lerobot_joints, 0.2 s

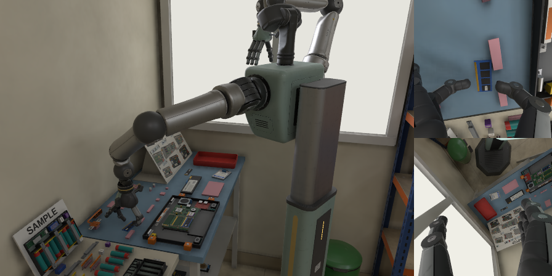R joints -1 146 60 121 -84 73 70, 292 -179 603, 0 0 -100, 0 100 0, 126, tips 0 -75 145, 23 74 147, 0 74 147, -23 74 147. L joints 52 80 -84 92 -59 -7 112, 379 535 17, -1 -1 -100, -98 -21 1, 39, tips 0 29 129, 23 -102 129, 0 -28 131, -23 -103 129. Torso joints 817. Base. Camera -660 1139 790, 66 -67 -34, -71 -71 0
{"right_j1.pos": -0.5, "right_j2.pos": 146.5, "right_j3.pos": 59.6, "right_j4.pos": 121.1, "right_j5.pos": -84.1, "right_j6.pos": 73.2, "right_j7.pos": 69.9, "right_grip.pos": 100, "right_thumb_x.pos": 0.0, "right_thumb_y.pos": -75.3, "right_thumb_z.pos": 145.1, "right_index_x.pos": 23.0, "right_index_y.pos": 73.7, "right_index_z.pos": 146.7, "right_middle_x.pos": 0.0, "right_middle_y.pos": 73.6, "right_middle_z.pos": 146.7, "right_ring_x.pos": -23.0, "right_ring_y.pos": 73.6, "right_ring_z.pos": 146.7, "left_j1.pos": 51.5, "left_j2.pos": 80.0, "left_j3.pos": -83.8, "left_j4.pos": 92.0, "left_j5.pos": -58.5, "left_j6.pos": -6.8, "left_j7.pos": 111.8, "left_grip.pos": 31, "left_thumb_x.pos": 0.0, "left_thumb_y.pos": 29.1, "left_thumb_z.pos": 128.7, "left_index_x.pos": 23.0, "left_index_y.pos": -102.4, "left_index_z.pos": 129.0, "left_middle_x.pos": 0.0, "left_middle_y.pos": -27.6, "left_middle_z.pos": 131.0, "left_ring_x.pos": -23.0, "left_ring_y.pos": -102.6, "left_ring_z.pos": 129.1, "t1.pos": 817.3, "forward.pos": 0.0, "left.pos": 0.0, "turn_left.pos": 0.0}

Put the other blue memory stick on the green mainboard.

{"right_j1.pos": -0.6, "right_j2.pos": 146.5, "right_j3.pos": 59.6, "right_j4.pos": 121.1, "right_j5.pos": -84.0, "right_j6.pos": 73.2, "right_j7.pos": 69.9, "right_grip.pos": 100, "right_thumb_x.pos": 0.0, "right_thumb_y.pos": -75.3, "right_thumb_z.pos": 145.1, "right_index_x.pos": 23.0, "right_index_y.pos": 73.6, "right_index_z.pos": 146.8, "right_middle_x.pos": 0.0, "right_middle_y.pos": 73.6, "right_middle_z.pos": 146.8, "right_ring_x.pos": -23.0, "right_ring_y.pos": 73.6, "right_ring_z.pos": 146.8, "left_j1.pos": 49.7, "left_j2.pos": 81.0, "left_j3.pos": -83.3, "left_j4.pos": 94.0, "left_j5.pos": -55.6, "left_j6.pos": -9.1, "left_j7.pos": 121.6, "left_grip.pos": 31, "left_thumb_x.pos": 0.0, "left_thumb_y.pos": 29.3, "left_thumb_z.pos": 129.2, "left_index_x.pos": 23.0, "left_index_y.pos": -102.7, "left_index_z.pos": 129.0, "left_middle_x.pos": 0.0, "left_middle_y.pos": -27.0, "left_middle_z.pos": 130.9, "left_ring_x.pos": -23.0, "left_ring_y.pos": -102.7, "left_ring_z.pos": 128.9, "t1.pos": 817.2, "forward.pos": 0.0, "left.pos": 0.0, "turn_left.pos": 0.0}
